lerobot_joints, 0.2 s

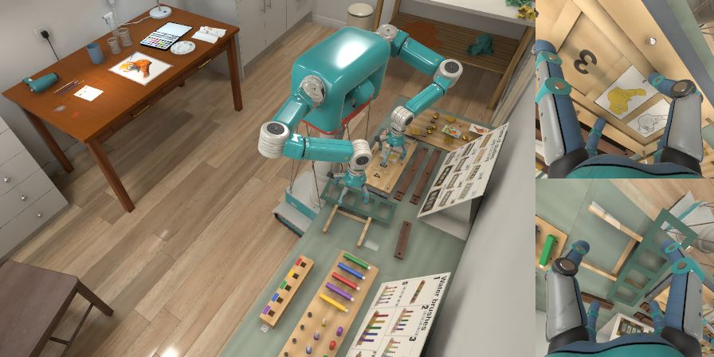R joints 65 93 -67 123 95 -80 -45, 362 -393 161, -1 -1 -100, -1 100 -1, 118, tips 0 -66 123, 67 0 123, 0 66 123, -66 0 123. L joints 80 22 -89 107 -103 76 -68, 319 11 33, -1 0 -100, -99 -16 1, 87, tips 0 49 123, 96 0 109, 0 -52 123, -92 0 112. Torso joints 464. Base. Camera 738 -1179 1246, -46 44 -77, 73 69 -4
{"right_j1.pos": 65.0, "right_j2.pos": 92.9, "right_j3.pos": -66.9, "right_j4.pos": 122.8, "right_j5.pos": 95.5, "right_j6.pos": -79.7, "right_j7.pos": -45.3, "right_grip.pos": 94, "right_thumb_x.pos": 0.0, "right_thumb_y.pos": -66.1, "right_thumb_z.pos": 123.5, "right_index_x.pos": 66.5, "right_index_y.pos": 0.0, "right_index_z.pos": 123.3, "right_middle_x.pos": 0.0, "right_middle_y.pos": 65.5, "right_middle_z.pos": 123.3, "right_ring_x.pos": -66.4, "right_ring_y.pos": 0.0, "right_ring_z.pos": 123.3, "left_j1.pos": 80.4, "left_j2.pos": 21.7, "left_j3.pos": -88.9, "left_j4.pos": 106.9, "left_j5.pos": -103.5, "left_j6.pos": 76.5, "left_j7.pos": -68.0, "left_grip.pos": 69, "left_thumb_x.pos": 0.0, "left_thumb_y.pos": 48.7, "left_thumb_z.pos": 123.0, "left_index_x.pos": 96.2, "left_index_y.pos": 0.0, "left_index_z.pos": 108.6, "left_middle_x.pos": 0.0, "left_middle_y.pos": -51.6, "left_middle_z.pos": 123.3, "left_ring_x.pos": -92.3, "left_ring_y.pos": 0.0, "left_ring_z.pos": 112.0, "t1.pos": 464.0, "forward.pos": 0.0, "left.pos": 0.0, "turn_left.pos": 0.0}

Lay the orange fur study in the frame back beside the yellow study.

{"right_j1.pos": 65.0, "right_j2.pos": 92.9, "right_j3.pos": -66.9, "right_j4.pos": 122.8, "right_j5.pos": 95.5, "right_j6.pos": -79.7, "right_j7.pos": -45.3, "right_grip.pos": 94, "right_thumb_x.pos": 0.0, "right_thumb_y.pos": -66.0, "right_thumb_z.pos": 123.5, "right_index_x.pos": 65.9, "right_index_y.pos": 0.0, "right_index_z.pos": 123.2, "right_middle_x.pos": 0.0, "right_middle_y.pos": 65.9, "right_middle_z.pos": 123.2, "right_ring_x.pos": -65.9, "right_ring_y.pos": 0.0, "right_ring_z.pos": 123.2, "left_j1.pos": 82.4, "left_j2.pos": 23.0, "left_j3.pos": -86.9, "left_j4.pos": 108.6, "left_j5.pos": -100.9, "left_j6.pos": 78.0, "left_j7.pos": -67.7, "left_grip.pos": 68, "left_thumb_x.pos": 0.0, "left_thumb_y.pos": 49.4, "left_thumb_z.pos": 123.0, "left_index_x.pos": 96.1, "left_index_y.pos": 0.0, "left_index_z.pos": 108.7, "left_middle_x.pos": 0.0, "left_middle_y.pos": -49.8, "left_middle_z.pos": 123.4, "left_ring_x.pos": -95.7, "left_ring_y.pos": 0.0, "left_ring_z.pos": 108.7, "t1.pos": 464.1, "forward.pos": 0.0, "left.pos": 0.0, "turn_left.pos": 0.0}
